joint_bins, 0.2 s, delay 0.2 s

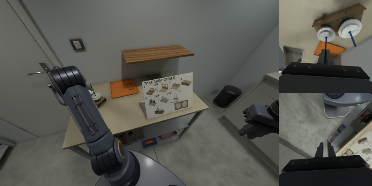R joints -10 -1 6 92 -19 95 16, 356 -233 318, 0 0 -100, 0 100 0, 14. L joints 46 23 -34 70 41 81 -109, 326 636 173, 50 -22 -84, 41 91 0, 5. Torso joints 427. Base. Camera 42 41 664, 62 35 -70, 49 -87 0

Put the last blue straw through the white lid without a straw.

128 128 128 128 128 128 128 33 131 134 130 133 132 120 121 18 128 128 128 128
